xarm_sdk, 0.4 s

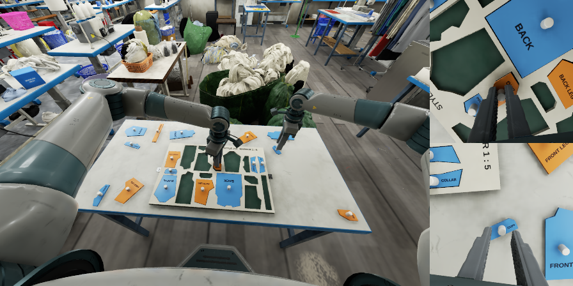R 646 -289 50, -1 0 -100, 97 -22 -1, 32. L 524 17 40, 0 0 -100, -91 40 1, 13. Base. Head 4 49. Camera 135 4 626, 66 4 -75, 7 -100 0
right.set_servo_cartesian([646.3, -289.2, 49.7, -179.6, 0.0, 77.0])
right.set_gripper_position(212)
left.set_servo_cartesian([524.1, 17.3, 39.7, 179.7, 0.2, -113.8])
left.set_gripper_position(83)
base.move(0.0, 0.0, 0.0)
head.move(3.8, 48.7)

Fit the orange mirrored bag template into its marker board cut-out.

right.set_servo_cartesian([646.2, -288.3, 49.2, -179.7, 0.0, 77.0])
left.set_servo_cartesian([523.8, 18.1, 38.0, 179.8, 0.2, -113.8])
left.set_gripper_position(0)
base.move(0.1, -0.1, 0.0)
head.move(3.7, 48.7)
